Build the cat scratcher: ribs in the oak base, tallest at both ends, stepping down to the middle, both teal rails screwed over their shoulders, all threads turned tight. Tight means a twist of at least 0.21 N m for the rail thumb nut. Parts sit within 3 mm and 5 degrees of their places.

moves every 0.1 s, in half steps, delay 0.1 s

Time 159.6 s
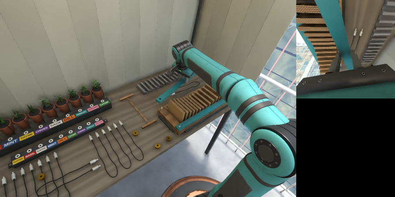C545 R557662446521595524426499568030

R567536522499534499500
R544564513498522499500
R521584506500512500500
R506590499
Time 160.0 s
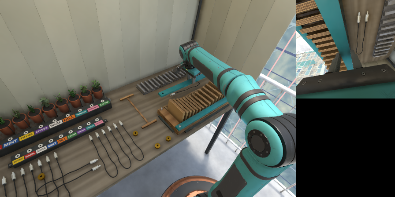C545 R568666450526595518442500581030

R501582498
R501558498
R501538498
hold
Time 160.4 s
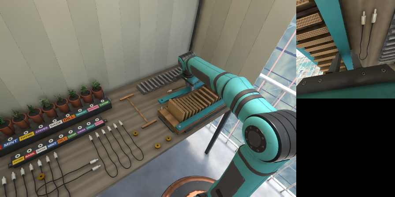C545 R570682450527595517445500583030

R499506497
hold
R499500497
hold
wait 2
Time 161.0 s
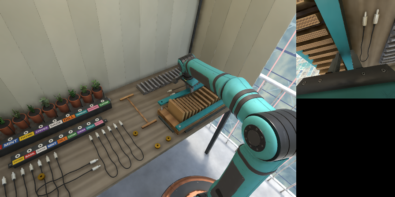C545 R570685450526595518444500583030

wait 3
R501500496
R501502496
R501506496
R499510497
R499514497
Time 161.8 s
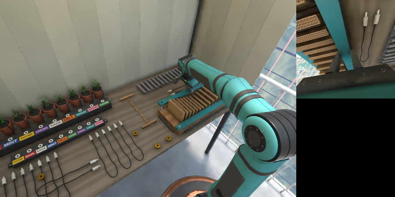C545 R570685450526595518444500583030

R501518498
R501520498
R501520498
R499516497
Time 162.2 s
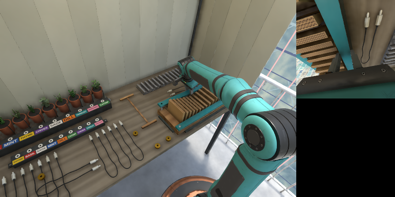C545 R570688450526595518444500583030

R499512497
R498508499
hold
hold
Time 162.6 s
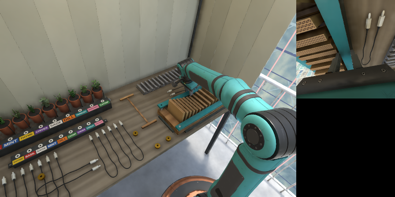C545 R570691450526595518444500583030

hold
R501500498500500500512
hold
hold
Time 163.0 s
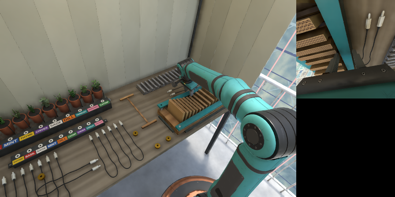C545 R570691450526595518444500583042

hold
R501500498
hold
R501498498
R499488497
R496472495
R481450485
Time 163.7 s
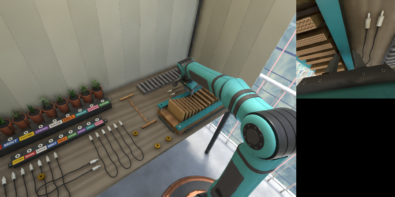C545 R570690450526595518444500583042

R463434473499500502500
R438430456498500503500
R420438444497500505500
R406450435496500507500
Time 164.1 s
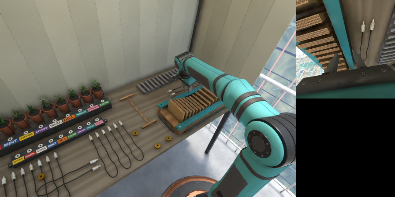C545 R562678445525595517444500583042

R401456432496500507500
R400464431496500507500
R398470430496500507500
R398478430494500508500
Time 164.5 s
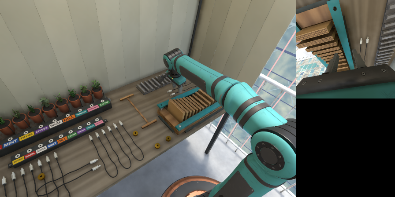C545 R544670433522596515444500583042

R400490434494500508500
R415512443
R433536456497500505500
R461564472
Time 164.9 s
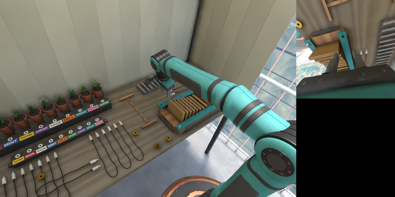C545 R528669422519597513445500583042

R481584485
R496588495
R499578497
R501554498
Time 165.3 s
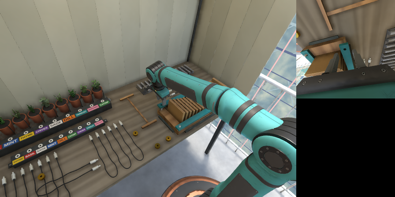C545 R524683419518598512445500583042

R501534498
R501518498
hold
hold
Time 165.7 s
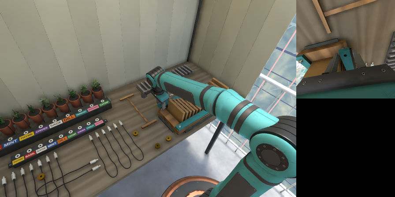C545 R524689419518598512445500583042

hold
R501500498500500500485
hold
hold
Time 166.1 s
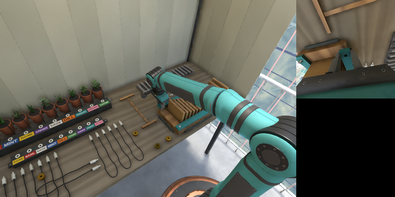C545 R524689419518598512445500583031

R501500498500500500494
hold
R504498493500498500500
R507498490
R508498488500496500500
R506500492
R503506495
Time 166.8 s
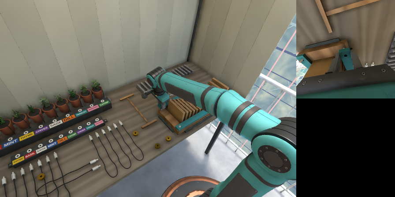C545 R525689418517598512443500582031

R502510497
R501516498
R501520498
R501522498
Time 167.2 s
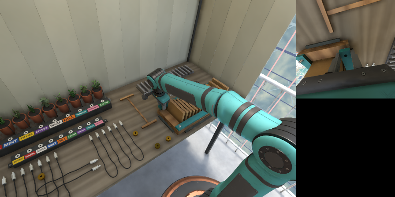C545 R525690418518598512443500582031

R501522498
R501518498
R501514498
R501508498
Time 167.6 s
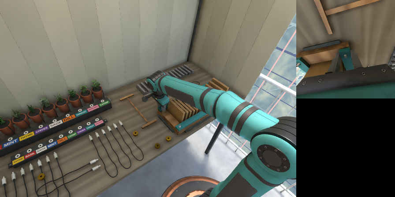C545 R525694418518598512443500582031

hold
hold
hold
R501500498502500501511
hold
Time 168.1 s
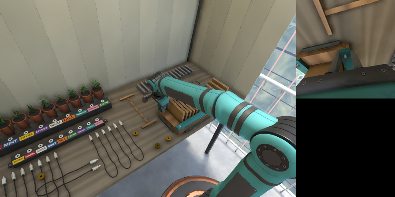C545 R525695418518598512443500582031

hold
hold
hold
hold
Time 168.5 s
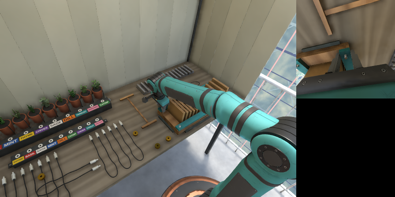C545 R525695418517598512443500582033

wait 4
R501494498
R501482498
R502462494499496502500
R503444485499492502500
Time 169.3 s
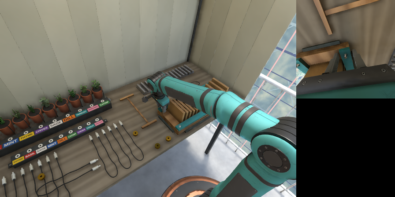C545 R525694418517598513443500582042

R504438471498482503500
R507450453495472504500
R508468441494464505500
R510486435493460505500
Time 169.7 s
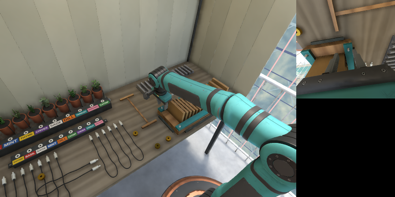C545 R526684413514598513435500576042

R509494433494460506500
R511500433494460505500
R512502432492460506500
R512506433492458506500
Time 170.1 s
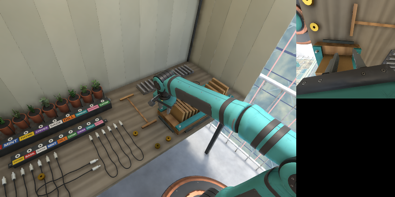C545 R527682402508599512418500557042

R510510433491458505500
R512512433492460502500
R511514432492460501500
R511520432490460502500
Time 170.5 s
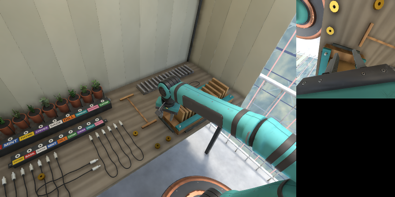C545 R529684390503600508406500534042

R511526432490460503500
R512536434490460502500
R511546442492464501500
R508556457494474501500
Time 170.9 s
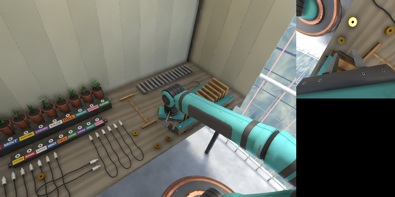C545 R531688377501600503400500509042

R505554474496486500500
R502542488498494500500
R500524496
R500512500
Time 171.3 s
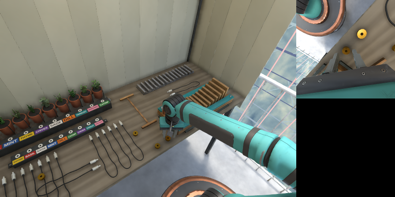C545 R532696372500600500400500497042

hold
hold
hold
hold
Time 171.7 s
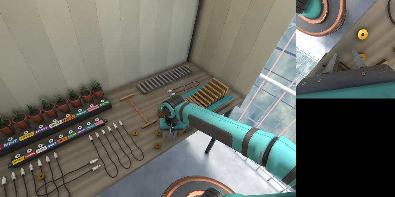C545 R532698372500600500400500497042

hold
R496500502500490500500
R490498508500478500500
R481498511500468500500
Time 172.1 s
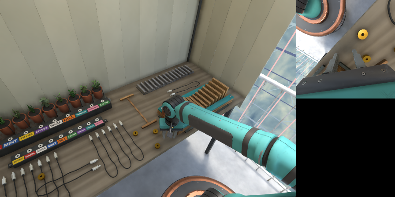C545 R532698372500600500400500497042

R479496514500462500500
R476496513500460500500
R476496516500458502500
R475496514499458502500
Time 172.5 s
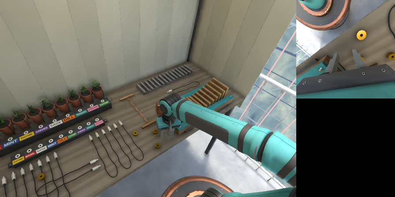C545 R529697374500600500404500474042

R476496515500458500500
R477498514500458500500
R477500515500458500500
R476502514502460501500
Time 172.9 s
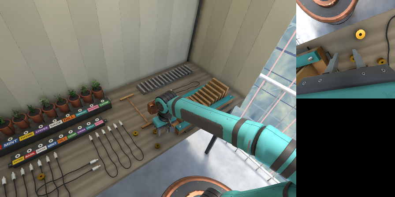C545 R524697377500600500414500449042

R475504515502460501500
R476510514500458500500
R477514514499458501500
R477524514499460501500
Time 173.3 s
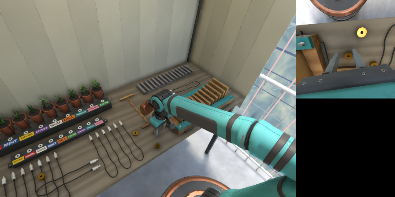C545 R520697380500600500430500428042

R481532511500466500500
R486534508500476500500
R493526504
R498516501
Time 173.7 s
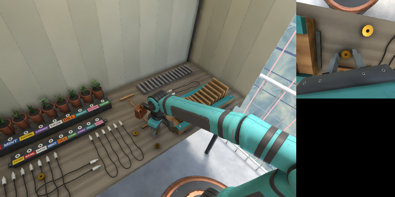C545 R516701382500600500446500416042

hold
hold
hold
R502500499500500500460
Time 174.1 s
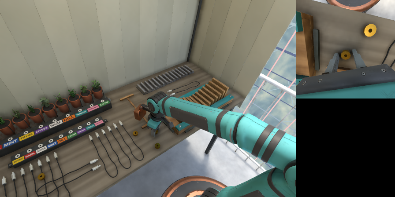C545 R516704382500600500449500414042

R502500499500500500460
R501500497500500500460
R501502497
R501500497
R503488501500498500500
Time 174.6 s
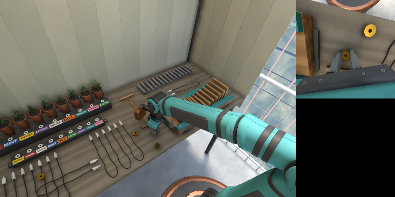C545 R516704382500600500449500414027

R507474500500494500500
R522452501500484500500
R537436500500474500500
R548430501500464500500
